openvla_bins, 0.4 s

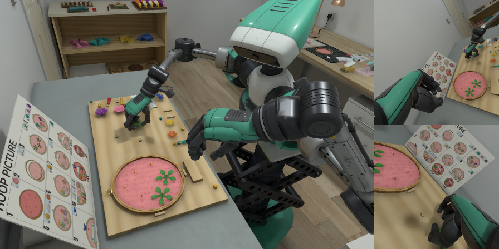R -190 13 983, -6 79 61, -77 34 -53, 15, tips 17 26 107, 17 68 108, 7 43 74, -10 41 66, -22 39 59. L 43 52 503, -29 68 68, 86 49 -13, 12, tips 15 -33 125, 21 -60 125, 4 -60 126, -12 -61 122, -28 -63 109. Base. Camera 1504, 6 -79 -61

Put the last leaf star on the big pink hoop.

98 95 170 128 128 128 41 128 128 128 128 128 128 128 128 128 128 128 128 128 128 128 128 128 128 128 128 128 32 128 128 128 128 128 128 128 128 128 128 128 128 128 128 128 128 128 128
